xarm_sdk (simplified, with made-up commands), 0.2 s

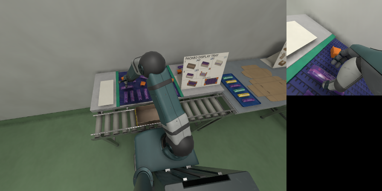R 626 259 914, -3 20 -98, 99 12 0, 50, tips 15 14 124, 21 79 125, 4 79 125. Base. Head -7 56. Camera 11 165 1610, 56 -7 -83, -12 -99 0
arm.set_servo_cartesian([626.1, 258.8, 913.6, -179.8, -11.8, 96.9])
arm.set_gripper_position(442)
arm.move_thumb(14.8, 14.2, 124.3)
arm.move_index(21.1, 79.0, 125.3)
arm.move_middle(4.1, 79.2, 124.8)
base.move(0.0, 0.0, 0.0)
head.move(-6.9, 55.9)

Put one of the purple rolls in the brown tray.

arm.set_servo_cartesian([626.2, 258.4, 911.9, -180.0, -11.9, 96.9])
arm.set_gripper_position(444)
arm.move_thumb(14.7, 14.0, 123.8)
arm.move_index(21.1, 79.4, 125.2)
arm.move_middle(4.1, 79.3, 124.9)
